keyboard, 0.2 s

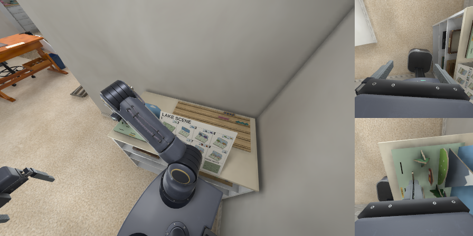R -370 680 503, 1 100 0, 34 0 94, 2. L -458 437 35, 0 100 0, 53 0 85, 110. Base. Head -58 52. Camera 1589, 0 79 62, 100 0 0

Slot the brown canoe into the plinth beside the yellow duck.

R> a3 f21 s1 x1
